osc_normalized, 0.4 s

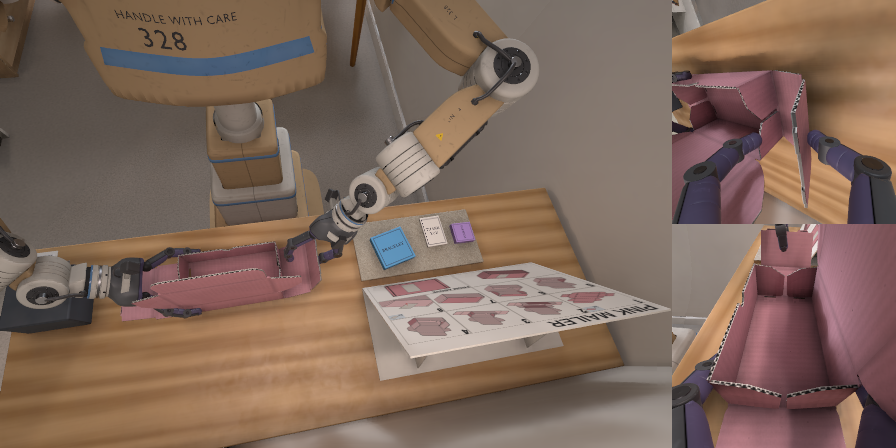R 422 -114 42, 0 85 -53, 100 0 1, 109, tips 0 -63 147, 0 63 147. L 416 120 78, 18 -53 -83, 10 85 -52, 44, tips 0 31 146, 0 -30 147. Base. Camera 618 104 754, -37 13 -92, 16 98 7

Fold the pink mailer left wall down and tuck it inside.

[0.000, 0.000, 0.000, 0.000, 0.000, 0.000, -0.49, 0.000, 0.009, 0.002, 0.000, 0.000, 0.000, 0.001, -0.006, 0.000, 0.000, 0.000, 0.000, 0.34, 0.000, -0.009, -0.004, 0.000, 0.000, 0.000, 0.000, 0.000, 0.000]
